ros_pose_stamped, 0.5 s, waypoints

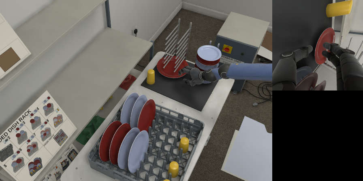R 967 -586 819, 76 -3 -64, 64 -1 77, 31, tips 0 -28 177, 15 26 178, -15 26 179. Base. Camera 168 545 2219, 50 -43 -75, -67 -74 -1
pose: {position: {x: 0.9666, y: -0.5863, z: 0.8190}, orientation: {x: 0.648, y: 0.634, z: 0.290, w: 0.307}}
gripper: {position: 0.0313}
thumb: {thumb_x: 0.0000, thumb_y: -0.0276, thumb_z: 0.1769}
index: {index_x: 0.0152, index_y: 0.0263, index_z: 0.1782}
middle: {middle_x: -0.0152, middle_y: 0.0261, middle_z: 0.1786}
base: {forward: 0.0000, left: 0.0000, turn_left: 0.000}

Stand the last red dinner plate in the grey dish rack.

pose: {position: {x: 0.9769, y: -0.6059, z: 0.8079}, orientation: {x: 0.697, y: 0.562, z: 0.277, w: 0.348}}
gripper: {position: 0.0311}
thumb: {thumb_x: 0.0000, thumb_y: -0.0274, thumb_z: 0.1771}
index: {index_x: 0.0152, index_y: 0.0268, index_z: 0.1782}
middle: {middle_x: -0.0152, middle_y: 0.0262, middle_z: 0.1786}
